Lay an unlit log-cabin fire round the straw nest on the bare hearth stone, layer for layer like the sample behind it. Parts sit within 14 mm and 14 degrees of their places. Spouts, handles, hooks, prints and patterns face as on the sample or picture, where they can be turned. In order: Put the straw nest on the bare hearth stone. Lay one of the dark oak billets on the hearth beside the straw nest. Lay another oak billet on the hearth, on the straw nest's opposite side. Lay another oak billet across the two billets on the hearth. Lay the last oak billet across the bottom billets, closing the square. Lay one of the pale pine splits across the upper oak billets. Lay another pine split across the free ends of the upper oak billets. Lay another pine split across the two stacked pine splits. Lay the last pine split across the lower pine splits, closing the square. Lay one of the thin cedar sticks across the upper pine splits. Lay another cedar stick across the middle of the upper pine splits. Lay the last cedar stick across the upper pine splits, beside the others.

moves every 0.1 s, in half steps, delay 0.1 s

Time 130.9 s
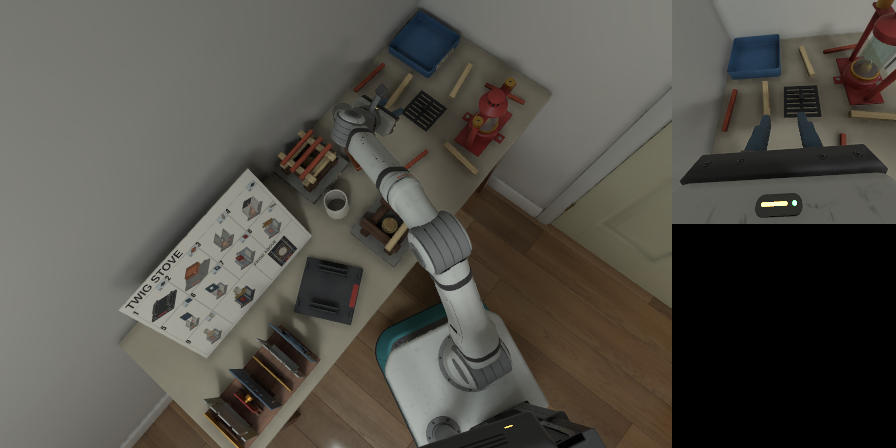C574 R517809421547565559578500438038e532739308

R500532580503492497500
R500546554501494498500
R499548529
R499542510
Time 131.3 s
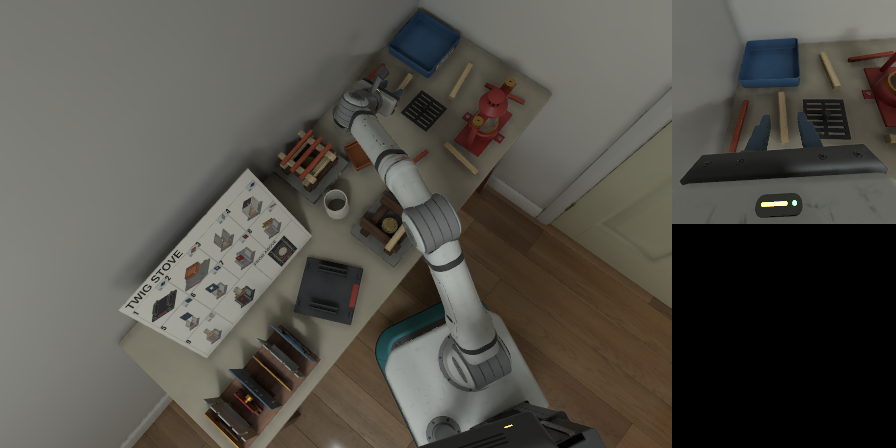C574 R517816436545564562581500441038e530749320

R497526501
R498512499
hold
R501502498
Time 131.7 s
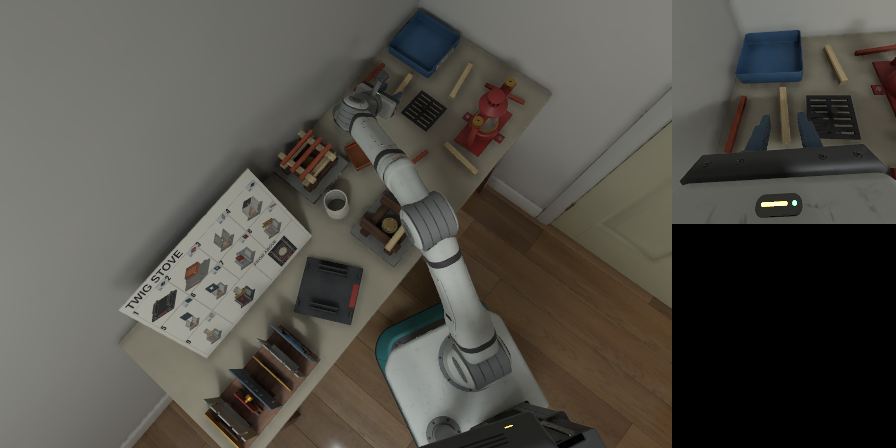C574 R517821437545564563581501441038e529752322

hold
hold
hold
R506512508
R511524518501500498492
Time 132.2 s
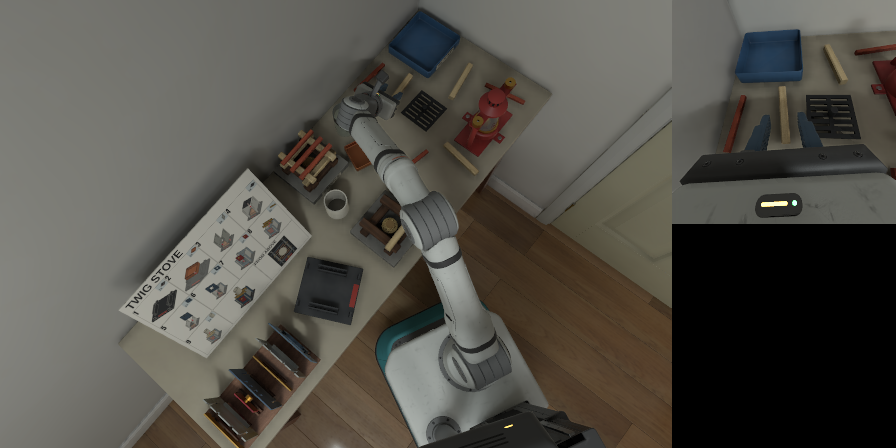C574 R517821437545564563581501441038e529752322

R519540527
R523546533
R524542531
R518532522
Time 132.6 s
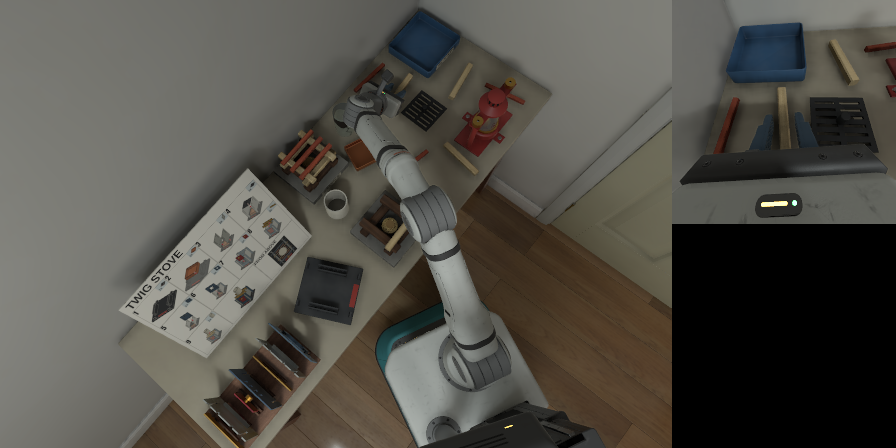C574 R521830443546563562581500441030e529757327

R509518511
R505508506
R501502503
hold
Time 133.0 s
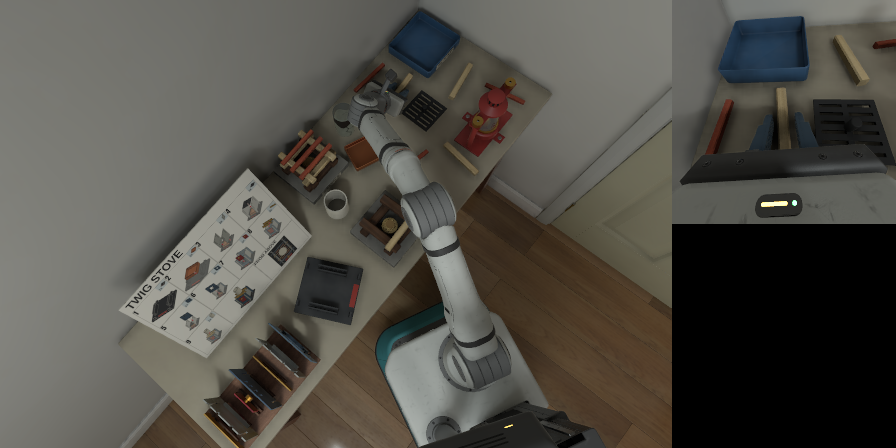C574 R523834446546563563581500441030e530760330

R500498500500500500479
hold
hold
hold
hold
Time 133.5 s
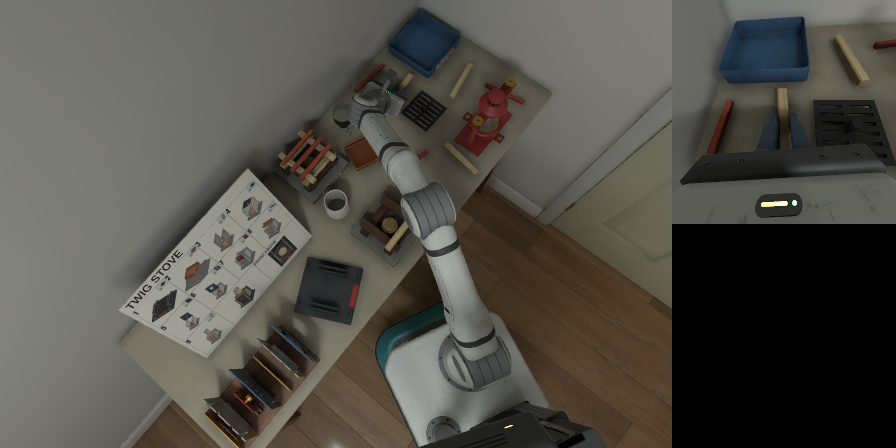C574 R523834446546563563581500441016e530761330

hold
R501500498500500500494
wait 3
R502490501
R500478500
R499452496503500503500
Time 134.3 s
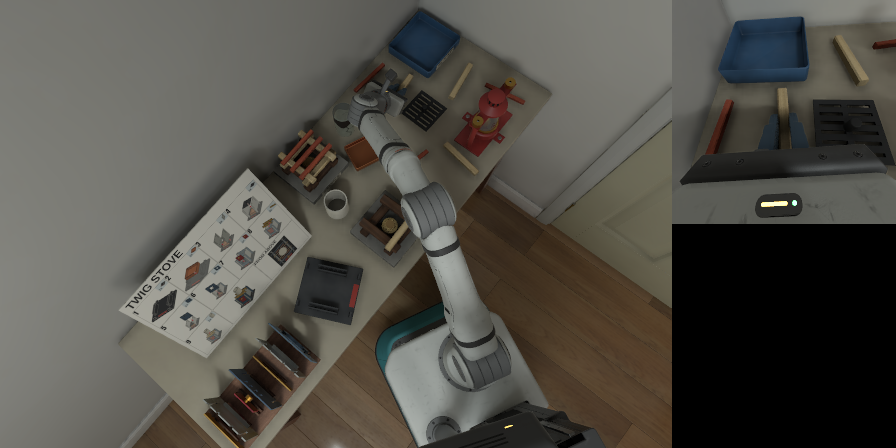C574 R523833446546563563581500441015e530760330

R496430486505500504500
R493418462505500504500
R489422442505502504500
R485440422501502503500
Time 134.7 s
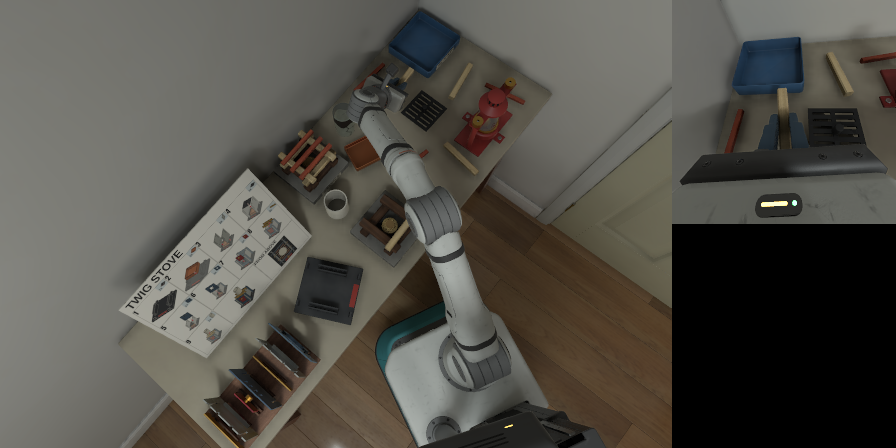C574 R522820442544562564581503441015e532752324

R482462410497502501500
R483482402494502500500
R482494398492502500500
R481500393492502500500
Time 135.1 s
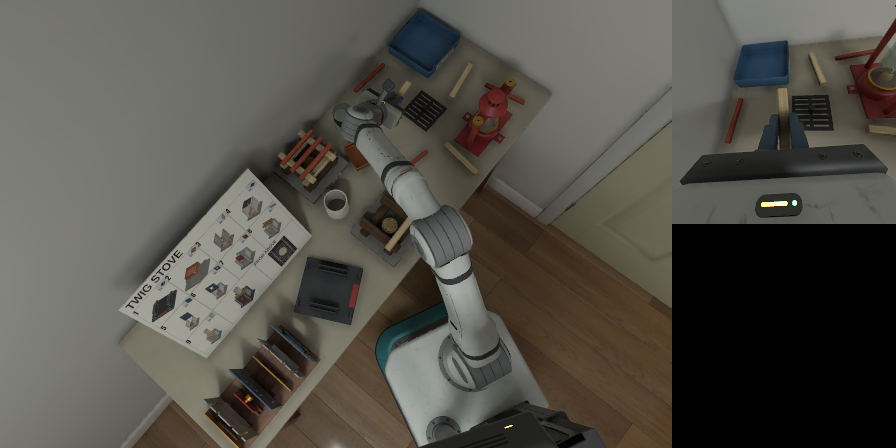C574 R519811424544563564580504441015e533740310

R481500393492502498500
R481500393492502498500
R479502393494504498500
R479502393498506499500
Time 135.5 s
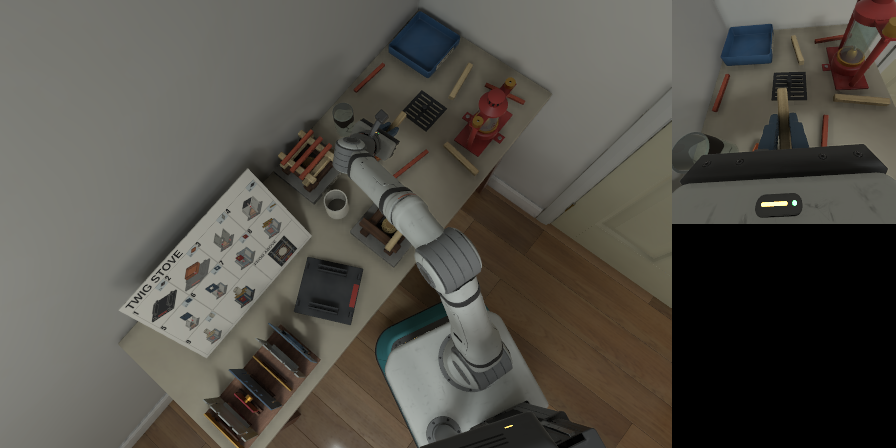C574 R515811401545566560580501440015e535732296

R481500393498508499500
R483500394498508499500
R481500395500508500500
R481500395503506499500
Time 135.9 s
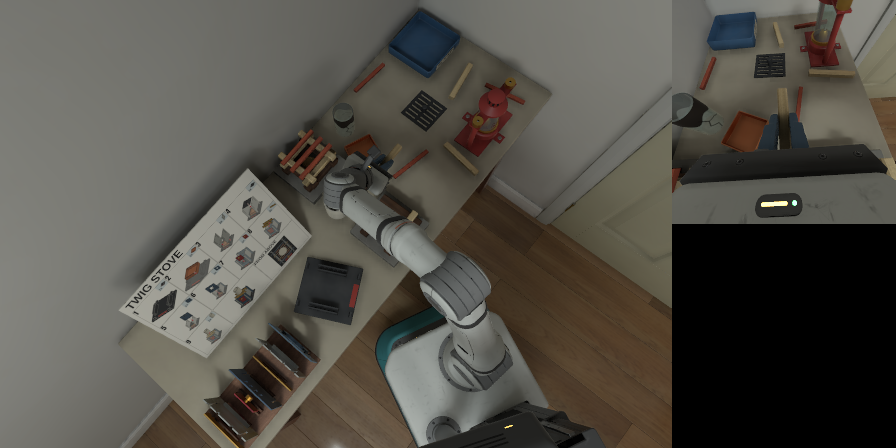C574 R510811378548566558577500436015e536727284

R480500397503504499500
R483500407503500499500
R485500422501498498500
R488500450501498498500
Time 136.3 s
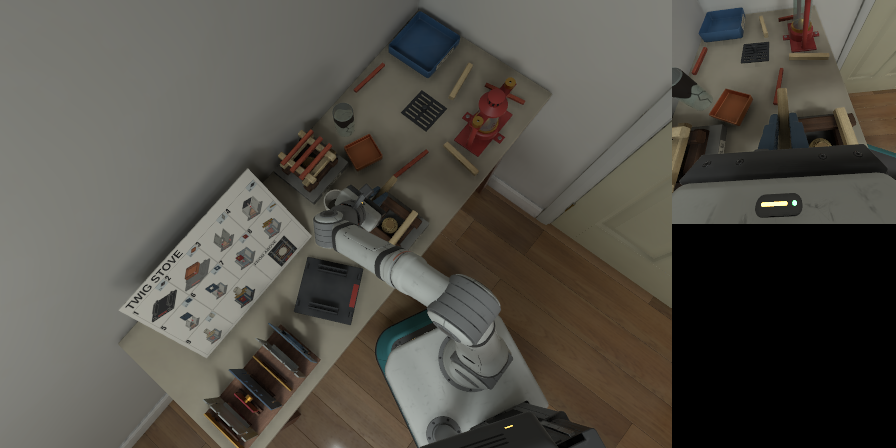C574 R506811357549564559576501435015e539724274

R493500475
hold
R499500496
hold
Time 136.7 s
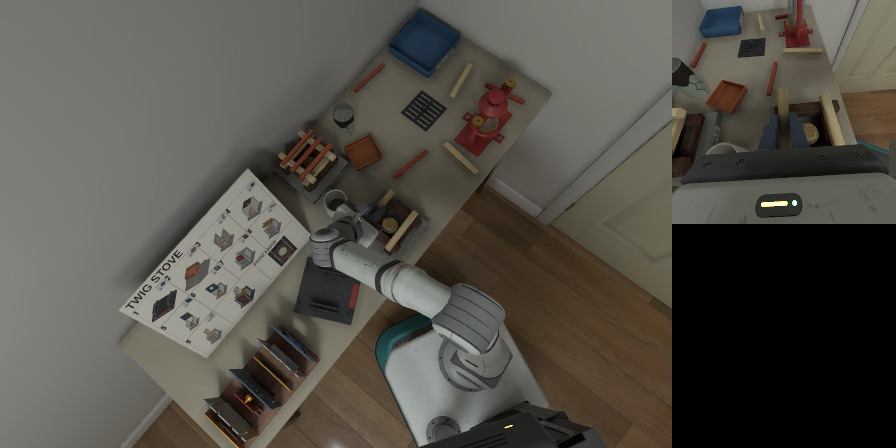C574 R505811350549564559576501435015e540723271

hold
hold
R499510502
R499522502
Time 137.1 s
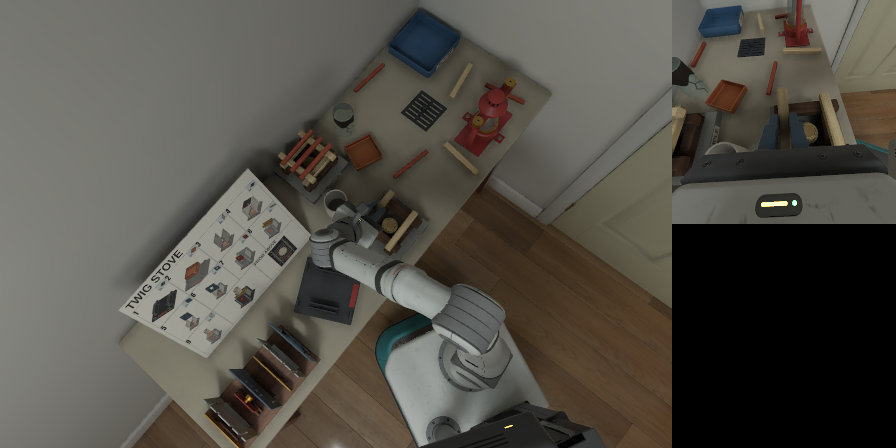C574 R505811349549564559576501435015e540723271

R502528501
R502526501
R500518500
R500510500
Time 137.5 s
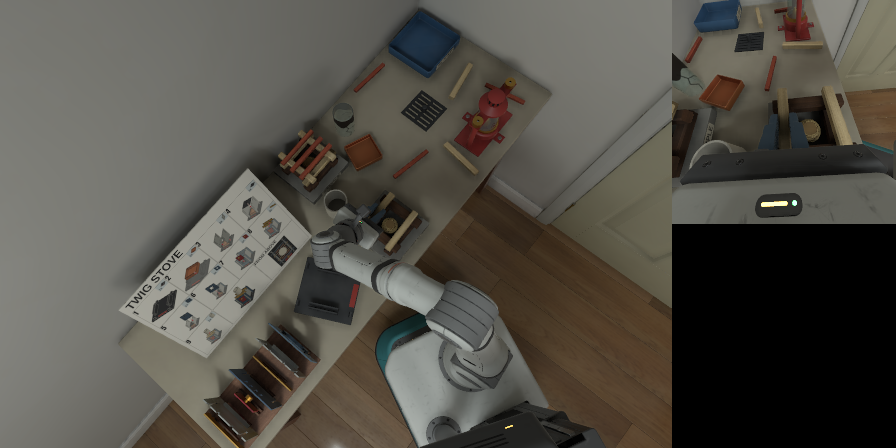C574 R505816350549564559576501435015e538724273

R500504500
hold
hold
R500500500
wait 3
R500500500500500500510
R500500500500500500509
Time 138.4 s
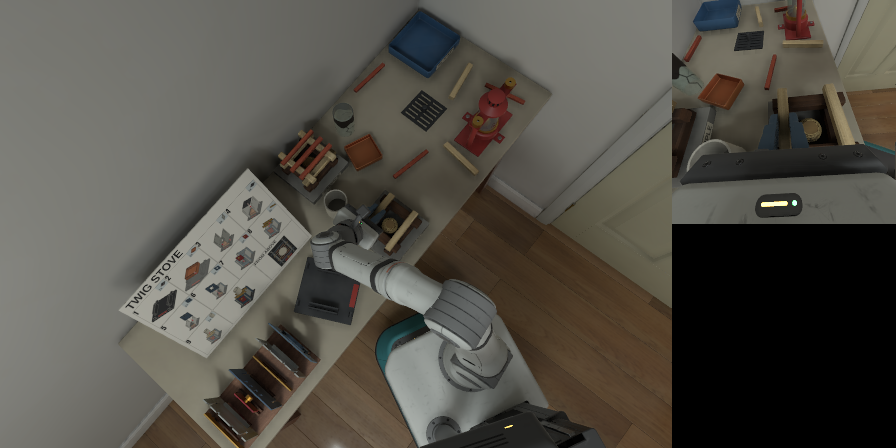C574 R505817350549564559576501435015e537724273

hold
hold
R500496500
R500486500
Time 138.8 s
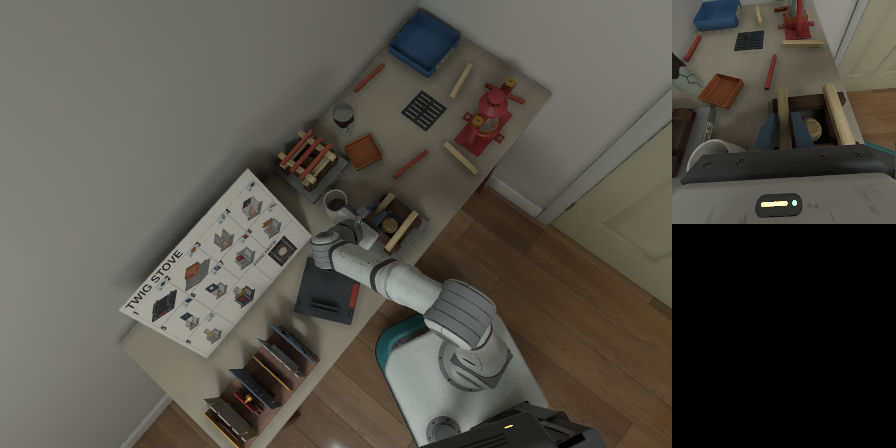C574 R505817350549564559576501435024e537724273

R501472503499500502500
R504460508501500504500
R512460521500502506514
R528476544498504506500
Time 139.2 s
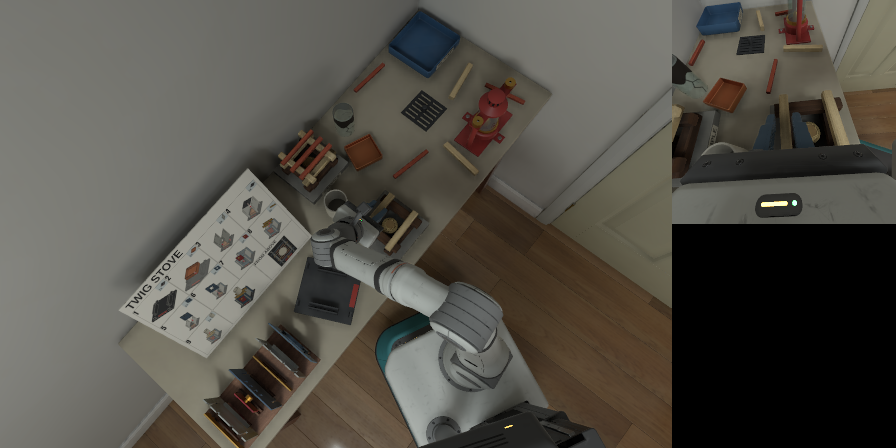C574 R505812350548564559576502435024e540723271

R544492568494504505500
R551500583492502504500
R554502588492500504500
R555502591494498505500
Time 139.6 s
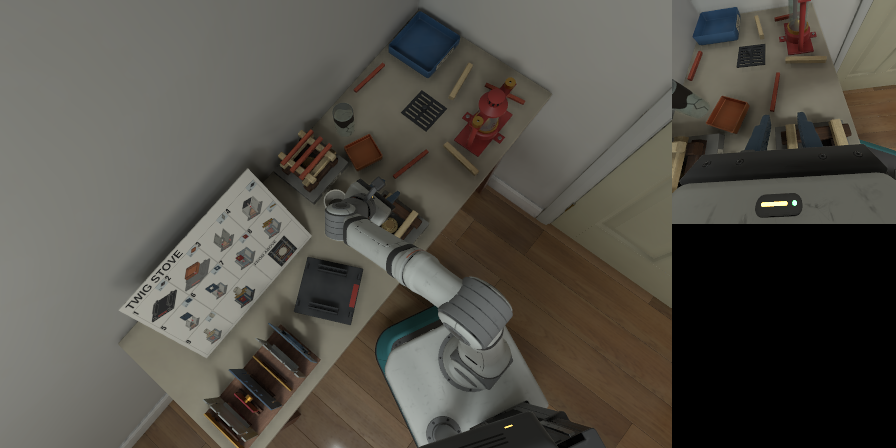C574 R513809363547568556575502433038e543723274

R557502593495494503500
R557502591495492503500
R555506593496490501500
R555510593497488501500
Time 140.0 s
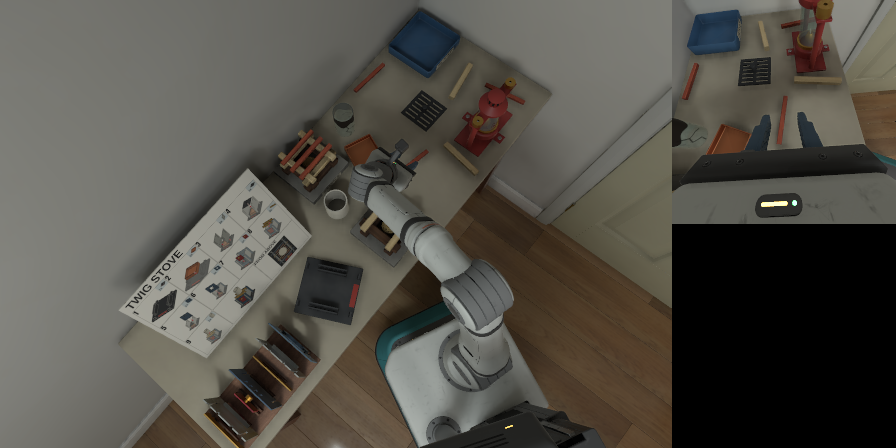C574 R526809383544572553576501436038e545725282

R555516593498488499500
R555520591498490499500
R553522590498492499500
R555520591501494498500
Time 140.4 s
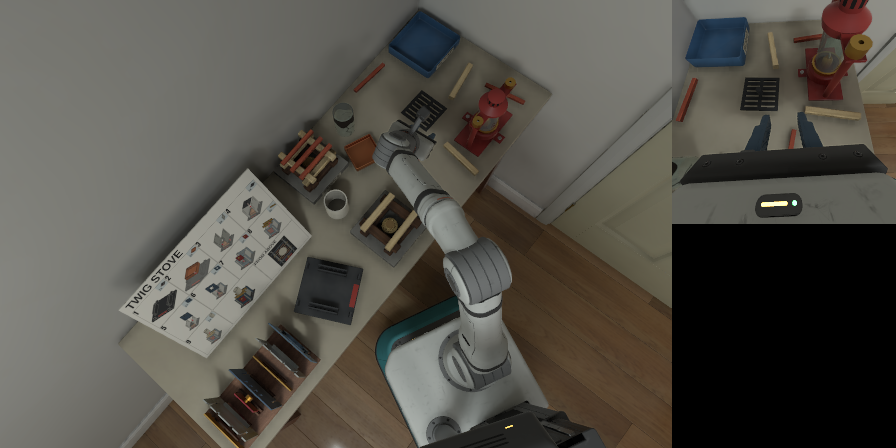C574 R538812402540574555581499442038e546728294

R555520593503494499500
R555520593504494499500
R555520591504494499500
R555520591505496497500
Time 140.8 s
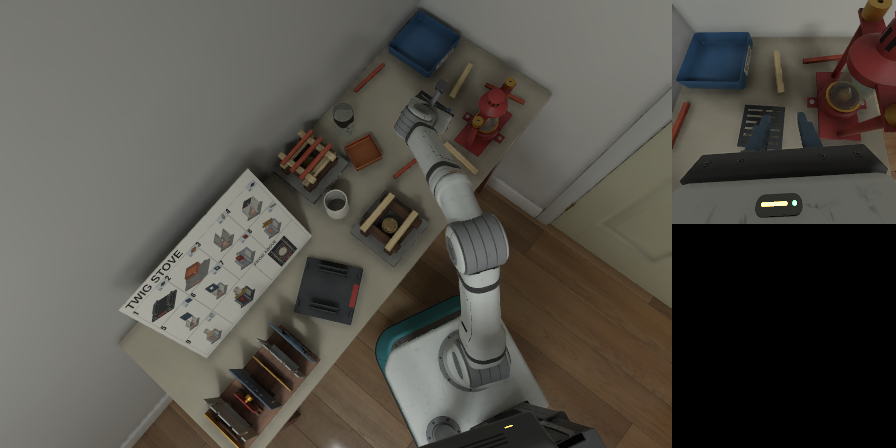C574 R550817422538573557584499445038e548735307

R553520590507496498500
R548518582507496498500
R536514564507496498500
R522508538505496497500
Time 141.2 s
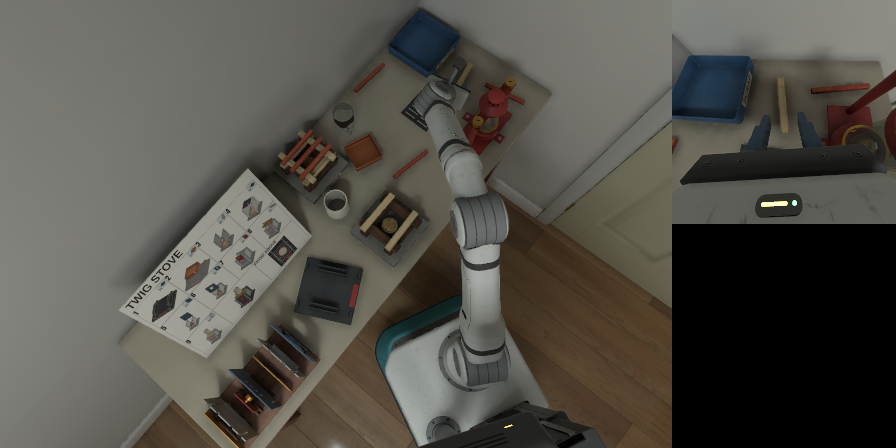C574 R562820440538571560585500447038e552744320

R509504518
R502500507
R501500504
hold
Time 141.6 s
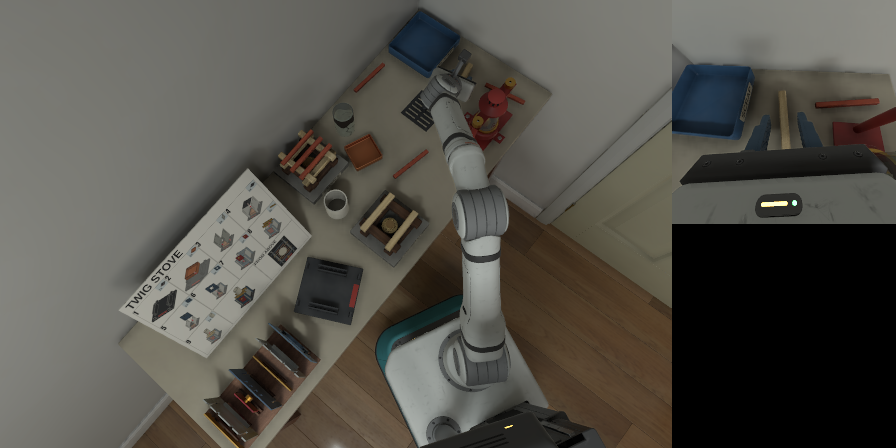C574 R565822446537569562586499449038e553747324

hold
R505506506
R508516515
R516530528
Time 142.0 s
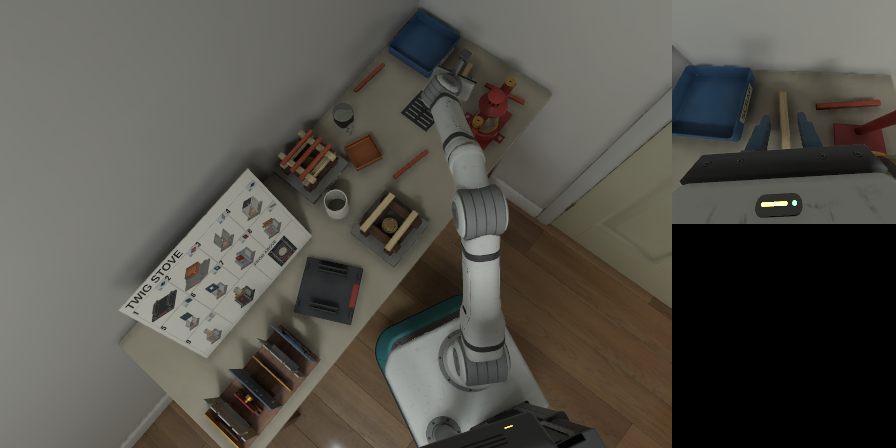C574 R565823447537569562586500449038e553747325

R520538536500500500492
R522538538
R519534533
R517526526
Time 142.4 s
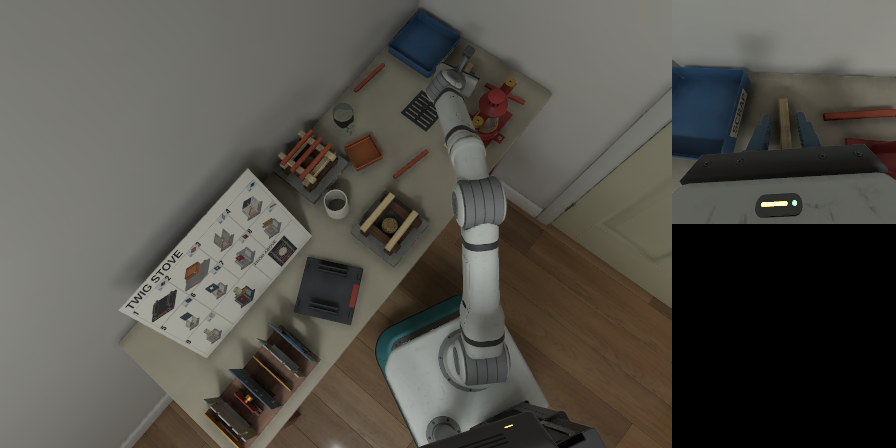C574 R569830455537569562586499449031e554754332

R513518519
R505510510
R501504504
hold
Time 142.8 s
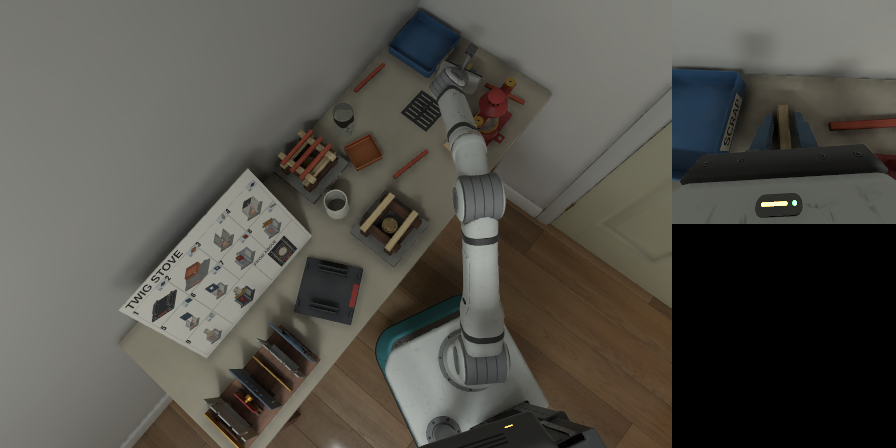C574 R572834458537569562586500449030e556759336

R500500500
R500500500500500500479
hold
hold
hold
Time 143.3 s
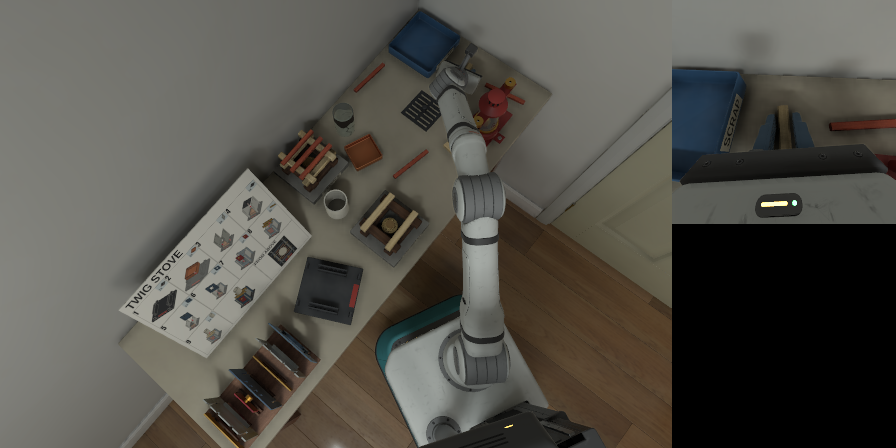C574 R572834458537569562586500449019e556759336

hold
hold
R500500500500500500494
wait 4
R501490498
R501476498
R495446496504498499500
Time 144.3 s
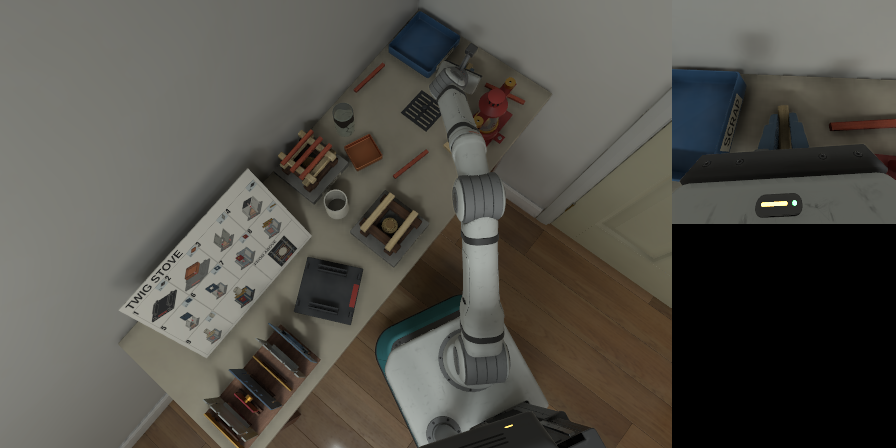C574 R572834458538569562586499449015e556759336

R487422489509494497500
R470412474513488493500
R456416459511482491500
R443428447509478490500
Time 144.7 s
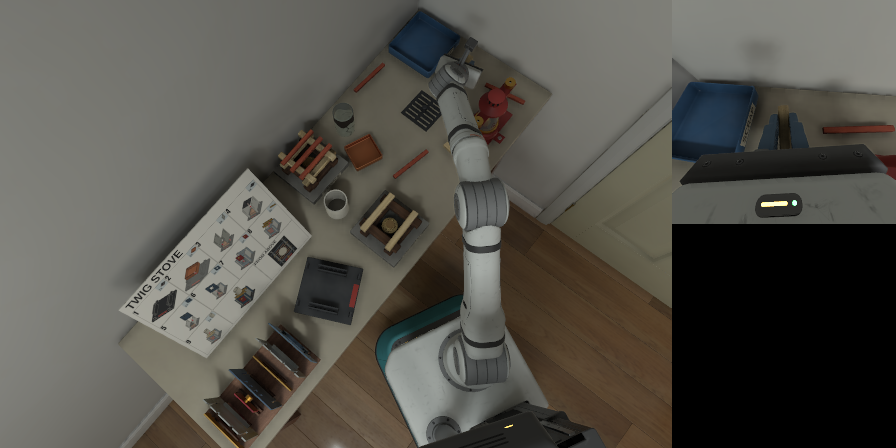C574 R568819455536564568588500453015e555751329

R438444438509476490500
R432466430506472489500
R428486423501468490500
R429494419500468492500
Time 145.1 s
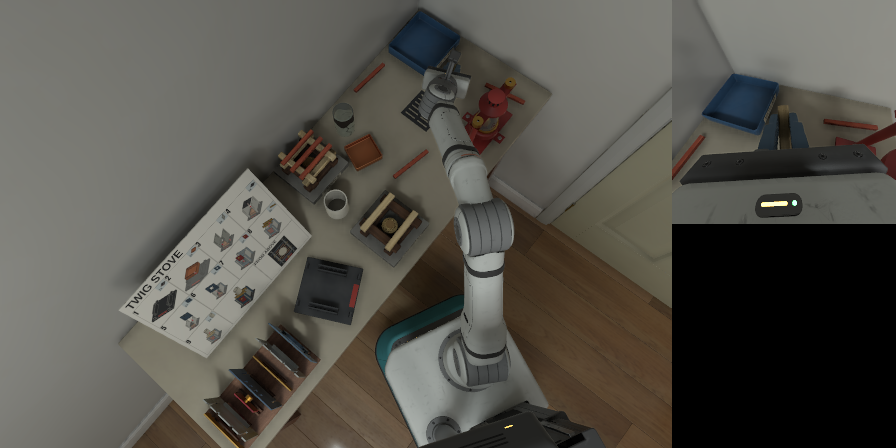C574 R555807442527557578595495470015e552738313

R428498416500466494500
R428500415498466493500
R431500411497466495500
R434500410497466497500
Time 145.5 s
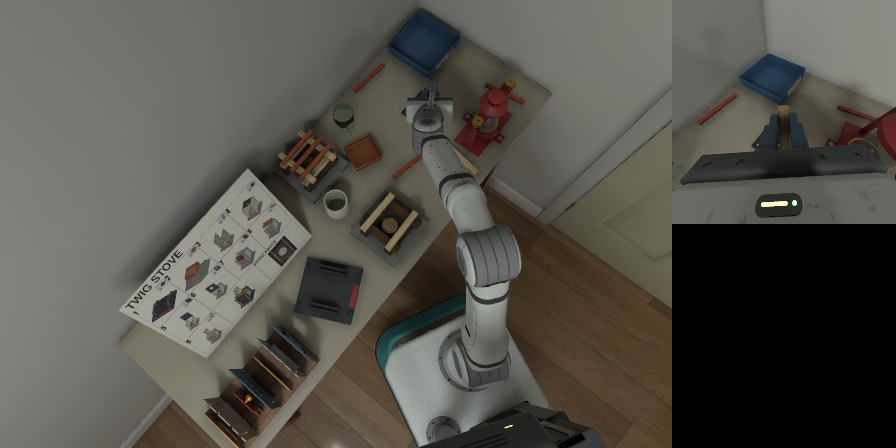C574 R539806424511556582599489494015e552729297

R437500407497464497500
R438502405494466498500
R440502404492468504500
R443502402491470508500
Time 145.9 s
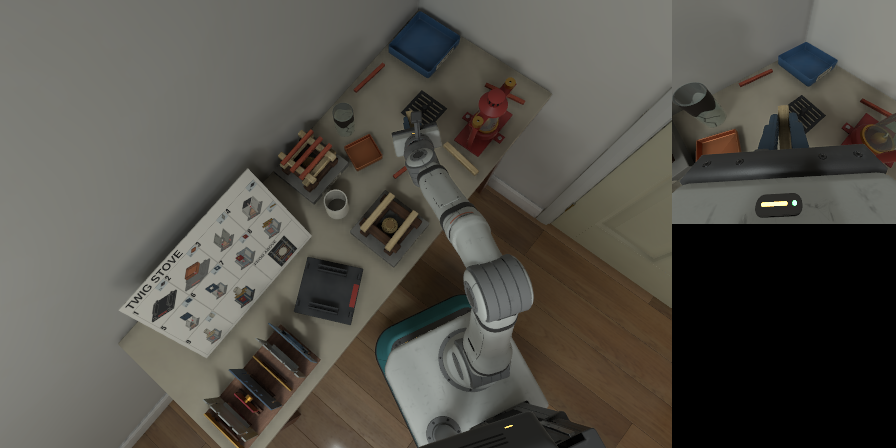C574 R525807404491558581597487520015e554723282

R445502401489472509500
R446502397489472509500
R451502396489472509500
R453500395491470510500
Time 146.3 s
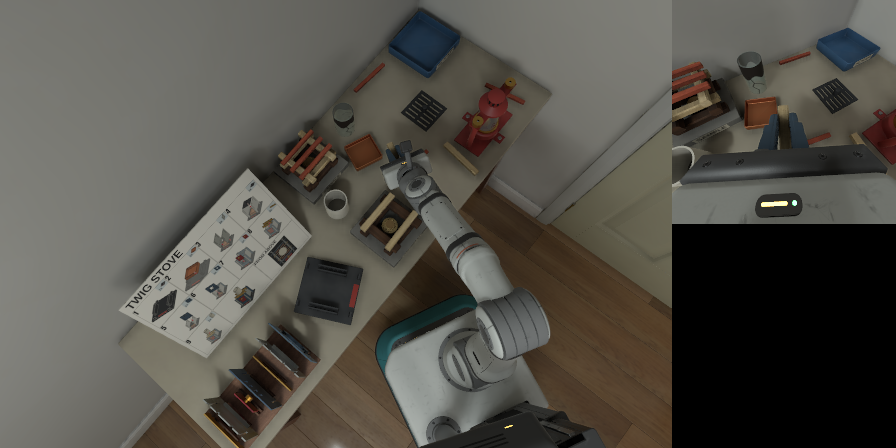C574 R513807382472562573591494540015e558720267

R455500396491470508500
R458498394493468502500
R460500393492466498500
R467500399495466494500
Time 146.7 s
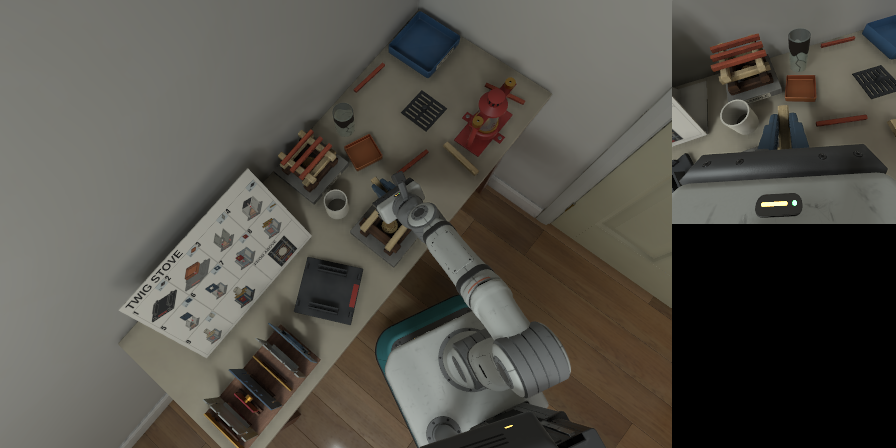C574 R503807359454565561580501560015e564720253

R475500414496470492500
R484498445497480495500
R489498474499490497500
R494498492
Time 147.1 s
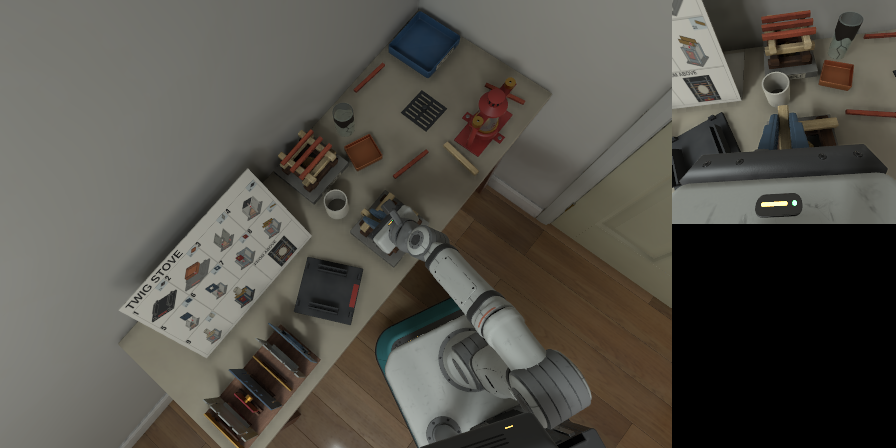C574 R498808341446569549566499575015e569721243

R497498497500498500500
hold
hold
hold
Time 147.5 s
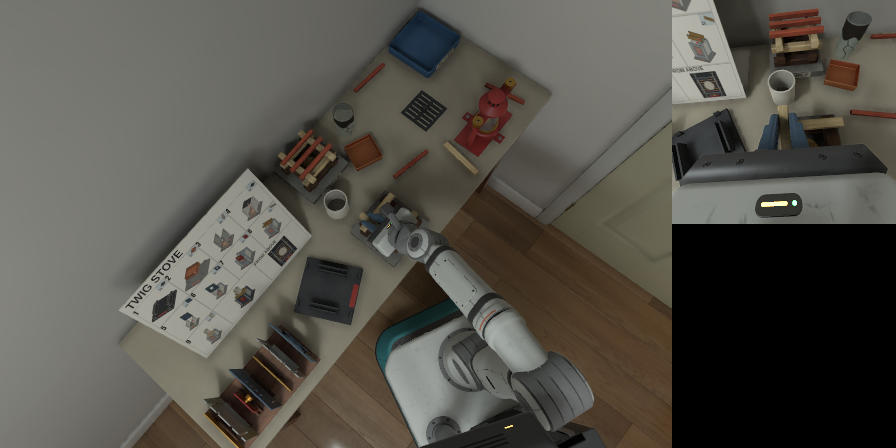C574 R497808340445569547565499576015e570721243

hold
R500510500
R500520500
R500526500
R500528500
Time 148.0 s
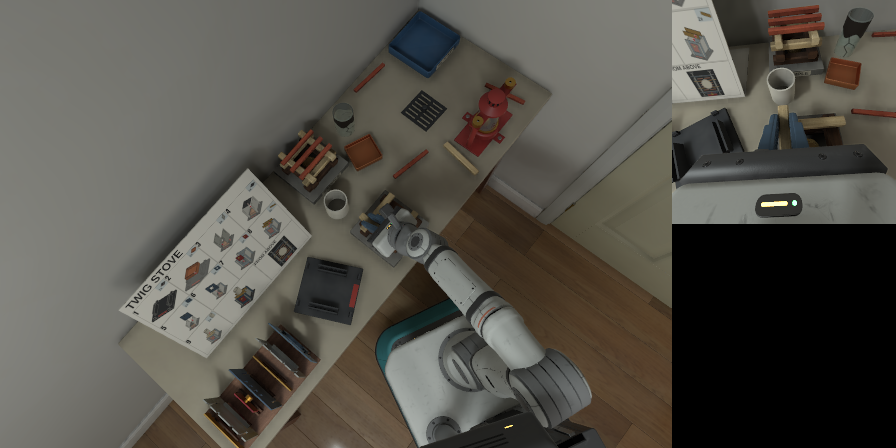C574 R497810340445569547565499576015e569721244

R500520500
R500510500
hold
hold
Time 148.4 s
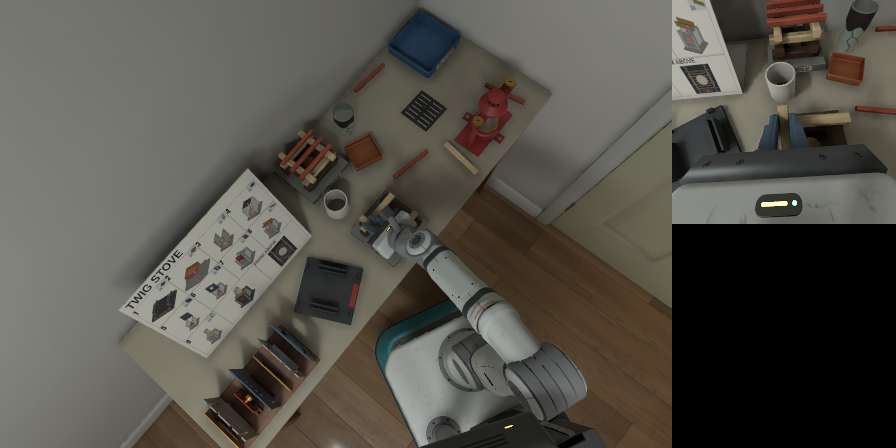C574 R497814340445569547565499576015e568720246

hold
R500500500500500500510
R500500500500500500509
hold
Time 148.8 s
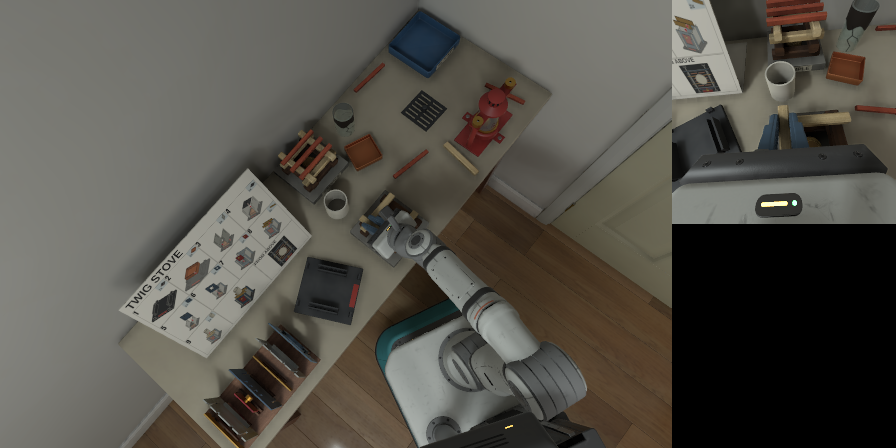C574 R497814340446570547565499576015e568720247

hold
hold
hold
R500492500
R500480500
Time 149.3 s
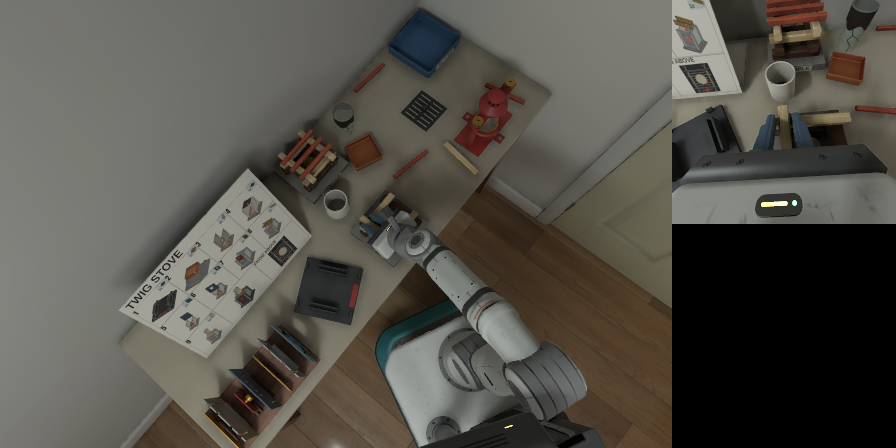C574 R497814340446569547565499576024e568720247

R503468503502500501500
R510456507506500502500
R529460520506504502514
R558478537503510499500
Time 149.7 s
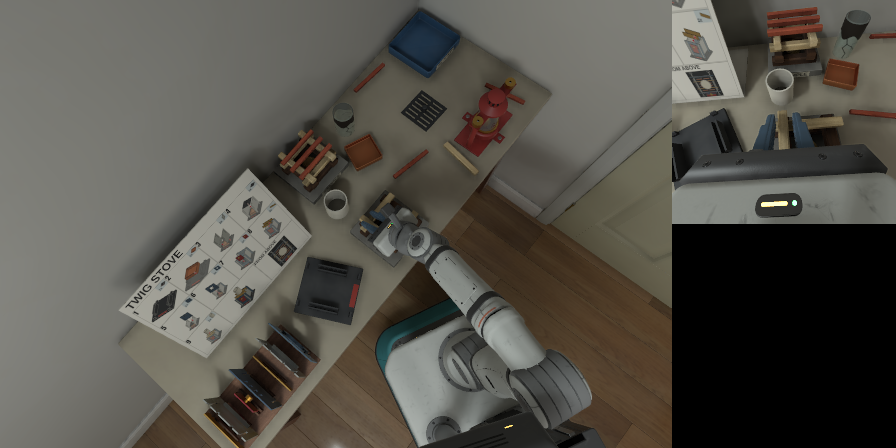C574 R498808341445568548565498576024e570721242

R580500552499512497500
R591514558497514495500
R595522559497514495500
R595528557495512494500
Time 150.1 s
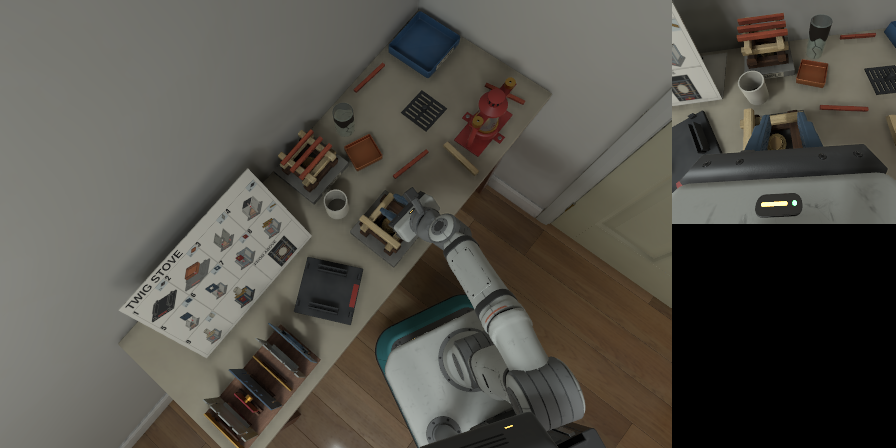C574 R514806350450569552571497571038e566721242

R593532559495510496500
R593532559494506498500
R593532557496506499500
R593530559497504501500
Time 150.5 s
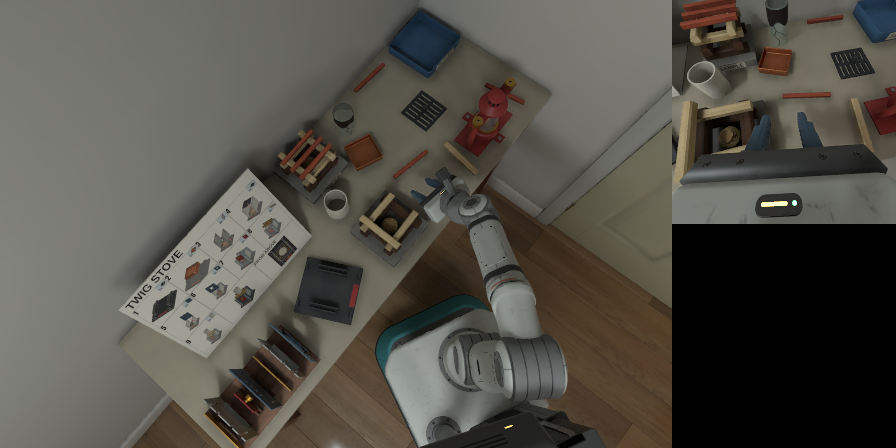C574 R534812362455572553575498566038e562720254

R591528558
R593528559499502502500
R588526555503502503500
R579524550506500502500
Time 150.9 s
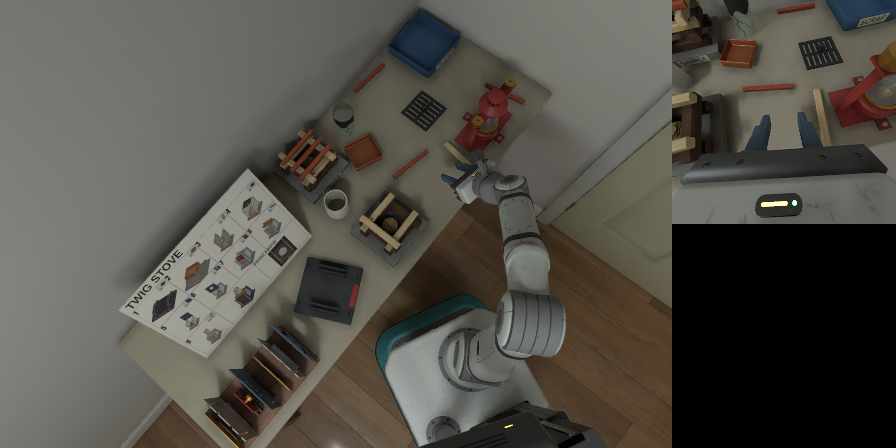C574 R554818375455572552576500565038e565721271

R559520538506498502500
R533510521
R514504509
R505500504
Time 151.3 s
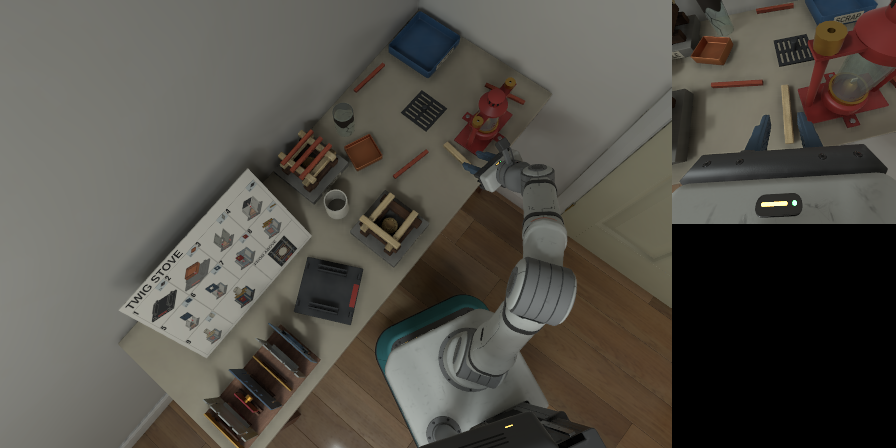C574 R567823383453570554575500566038e571724282

hold
hold
hold
R494512506
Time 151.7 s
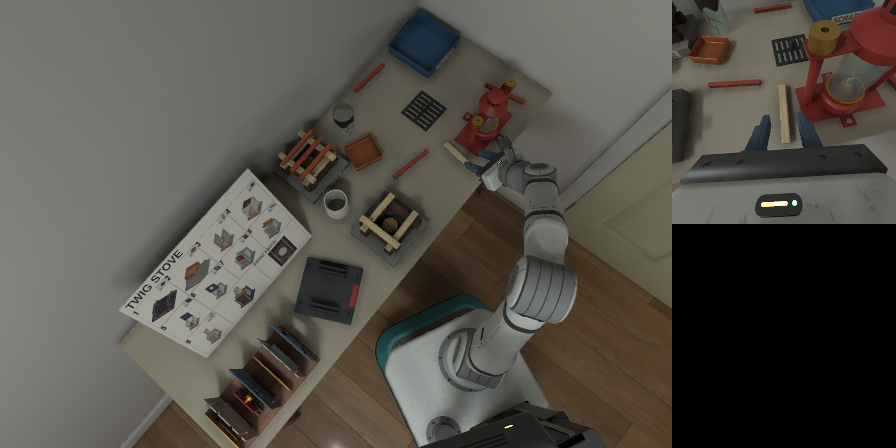C574 R567823383453570554576500565038e571724283

R487526515500498500485
R480540523
R476546528
R477542526
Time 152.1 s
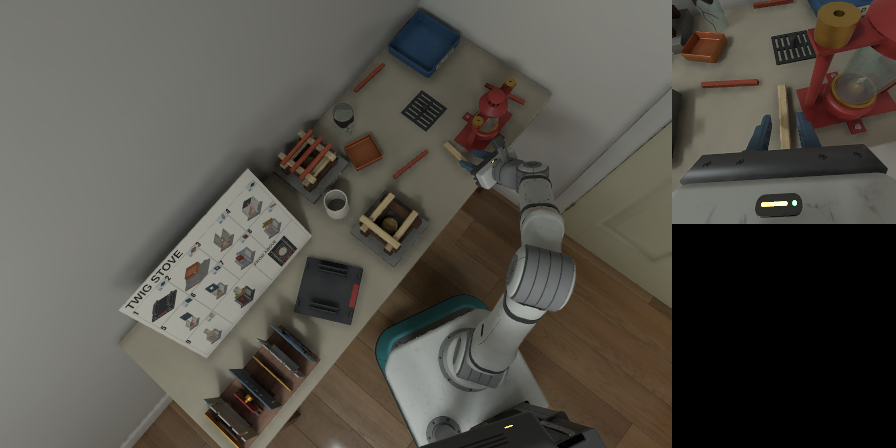C574 R564829387453570554575500566031e572725288

R483532520
R491520510
R494510505
hold
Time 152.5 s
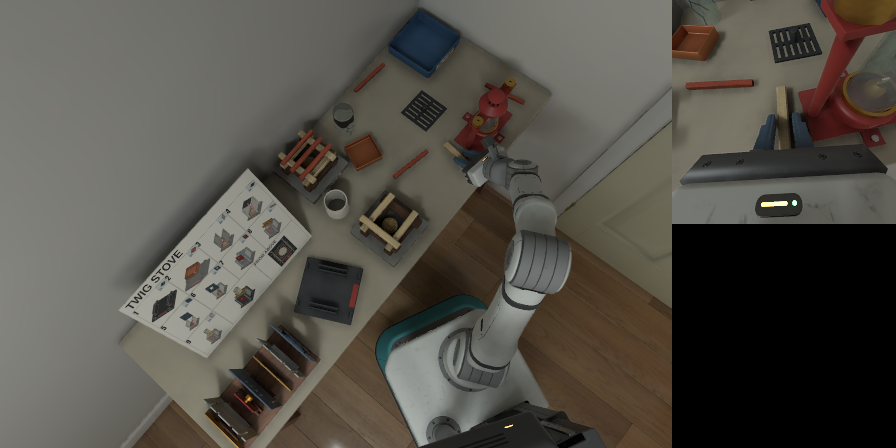C574 R561835391453570554575500566023e572728296

hold
R500500500500502500486
hold
hold
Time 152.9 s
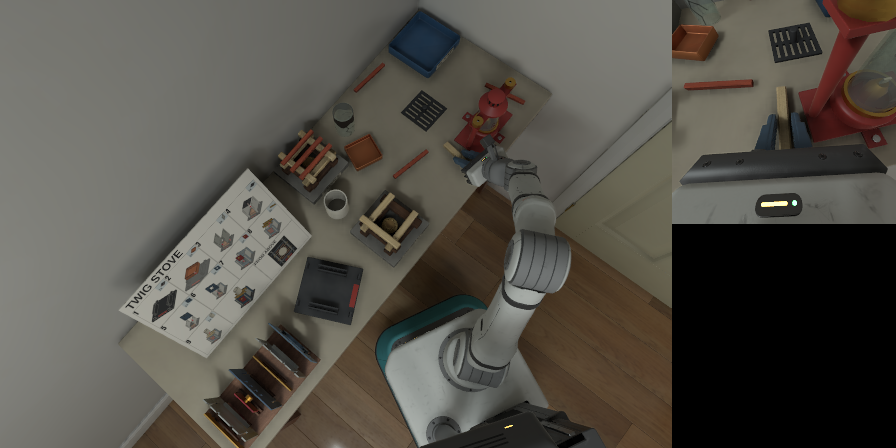C574 R561835391453570554575500566016e572728296

hold
hold
R500498500500500500494
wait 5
R500492500
R501478498502500501500
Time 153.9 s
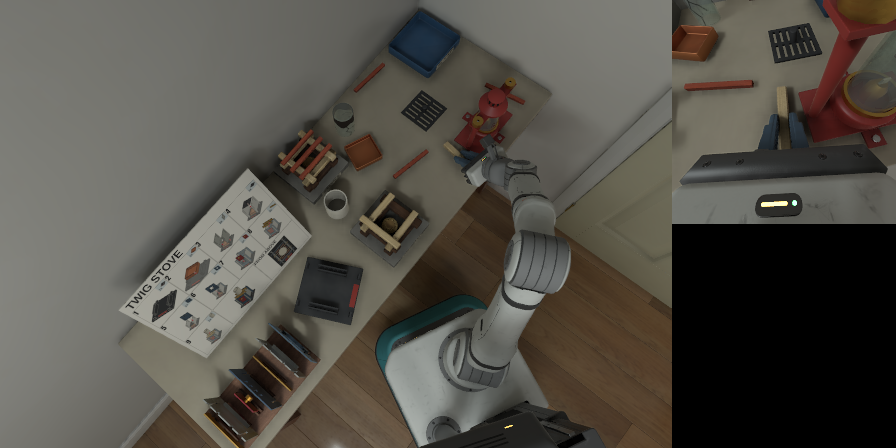C574 R561835391453570554576500566015e572728296

R497452497504500499500
R490430491509500497500
R476420478509498497500
R461420465509498499500
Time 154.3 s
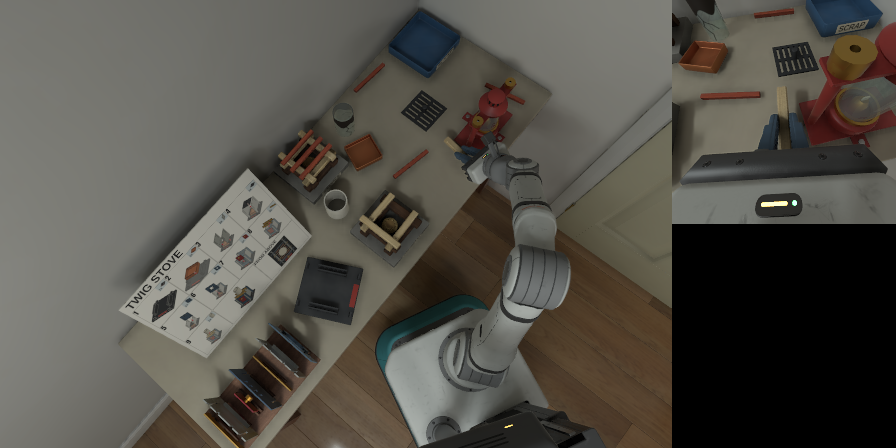C574 R559824389454568557576496565015e570725289

R449428455509498499500
R443438447504496499500
R435458440
R430478436496494501500
